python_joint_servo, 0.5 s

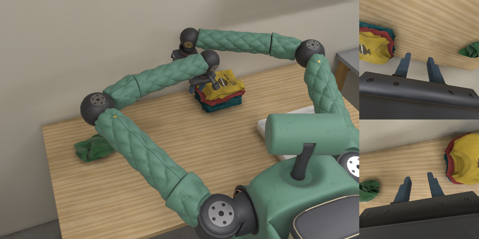R joints 106 20 -98 81 92 -75 -123, 931 48 273, 30 11 -95, 9 -99 -8, 38. L joints 109 31 -97 109 85 -89 82, 759 38 272, 33 11 -94, -10 99 8, 38. Torso joints 586. Base. Camera -514 578 1389, 69 -25 -68, -35 -94 -1
right.servo_j([1.844, 0.343, -1.711, 1.409, 1.610, -1.315, -2.146])
right.gripper.move(0.038)
left.servo_j([1.900, 0.545, -1.696, 1.910, 1.484, -1.558, 1.436])
left.gripper.move(0.038)
torso.move(0.586)
base.move(0.000, 0.000, 0.000)

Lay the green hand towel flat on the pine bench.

right.servo_j([1.844, 0.345, -1.711, 1.409, 1.610, -1.315, -2.146])
left.servo_j([1.900, 0.543, -1.696, 1.909, 1.484, -1.558, 1.437])
base.move(-0.015, 0.128, 0.000)
